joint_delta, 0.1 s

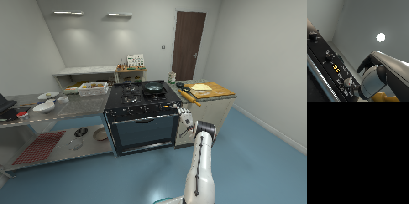R joints 36 70 78 97 126 136, 803 -292 819, 100 -3 -1, 2 32 95, 31, tips 21 30 177, 21 103 178, 9 61 105, -14 58 93, -31 55 84. Torso joints 363. Base. Head -12 32. Camera 30 136 1452, 83 -18 -53, -21 -98 0

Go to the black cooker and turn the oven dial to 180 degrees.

R520479553438558453501t500500500i500500500m500501500r500500500l500500499 B500500500
